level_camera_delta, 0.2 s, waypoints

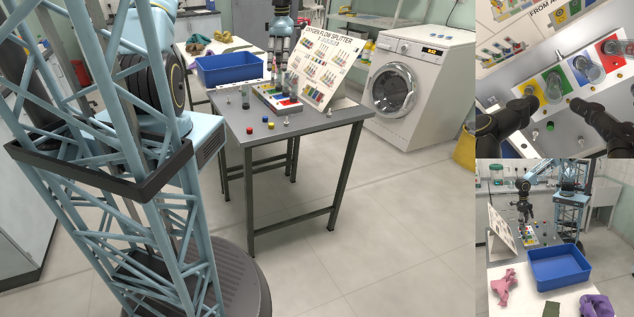R 168 318 1140, 0 100 0, -23 0 -97, 40, tips 0 -33 176, 30 105 171, 0 31 178, -30 106 171. Base. Camera 1290, -3 60 80, 100 5 0

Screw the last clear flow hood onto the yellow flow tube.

R486470491500462500503t500499500i500517488m500501500r500515489 B500500500
